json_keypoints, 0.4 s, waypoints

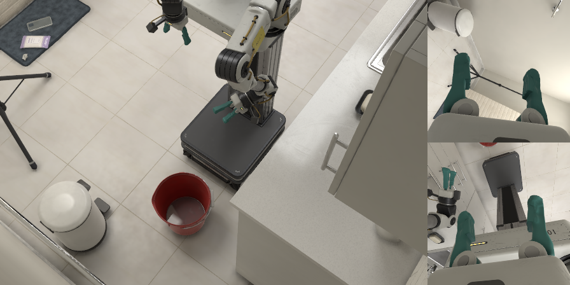R 303 -17 1275, 0 0 -100, 0 -100 0, 72. L 323 173 983, 80 -45 -39, 29 -27 92, 72. Camera 1064 752 2564, -36 -30 -89, -61 80 -2
{"right": {"points": [303.0, -16.8, 1394.8, 303.0, 29.3, 1274.9, 303.0, -62.7, 1274.8]}, "left": {"points": [226.7, 227.4, 1030.4, 336.3, 160.4, 1025.3, 309.2, 185.7, 941.1]}}

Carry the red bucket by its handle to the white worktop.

{"right": {"points": [303.0, -16.4, 1293.7, 303.1, 29.7, 1173.7, 303.2, -62.3, 1173.6]}, "left": {"points": [226.6, 227.2, 928.6, 336.1, 160.2, 923.5, 309.1, 185.4, 839.3]}}
